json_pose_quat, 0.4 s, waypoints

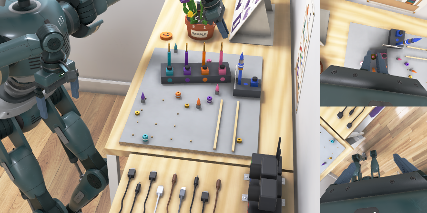R 368 -195 1089, 0 0 -100, 0 -100 0, 110. L 427 603 982, 40 18 -90, 40 -92 0, 16. Base. Camera 1330 -985 1967, -49 64 -59, 80 60 -1
{"right": {"position": [0.368, -0.195, 1.089], "rotation": [0.000, 1.000, 0.000, 0.000], "gripper": 0.110}, "left": {"position": [0.427, 0.603, 0.982], "rotation": [0.048, -0.954, -0.200, -0.218], "gripper": 0.016}, "base": [0.000, 0.000, 0.000]}

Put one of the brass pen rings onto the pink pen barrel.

{"left": {"position": [0.412, 0.588, 0.973], "rotation": [0.045, -0.955, -0.200, -0.215], "gripper": 0.000}}
